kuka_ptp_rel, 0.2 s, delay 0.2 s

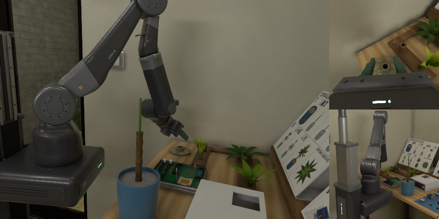R joints -25 48 112 149 32 13, 451 316 77, 53 56 -64, 73 -69 0, 52. Torso joints 481. Base. Camera 437 -665 407, -6 98 -21, 100 7 5

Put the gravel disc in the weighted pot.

PTP_REL {A1 0.00, A2 0.07, A3 -0.15, A4 -0.05, A5 -0.07, A6 0.07}
